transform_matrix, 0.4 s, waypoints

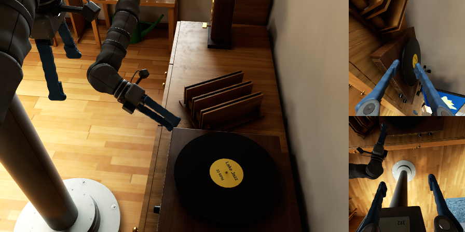R 327 -94 418, 0 0 -100, 9 -100 0, 124. L 544 25 142, 86 -26 -43, 30 -42 86, 45. Camera 618 -581 850, -7 67 -74, 99 11 0
right matrix: 0.996 0.086 -0.002 0.327 0.086 -0.996 0.002 -0.094 -0.001 -0.002 -1.000 0.418; gripper: 0.124
left matrix: 0.406 0.305 0.861 0.544 0.870 -0.418 -0.262 0.025 0.281 0.856 -0.435 0.142; gripper: 0.045

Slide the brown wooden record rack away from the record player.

left matrix: 0.491 0.451 0.746 0.574 0.653 -0.757 0.029 0.113 0.577 0.473 -0.666 0.150
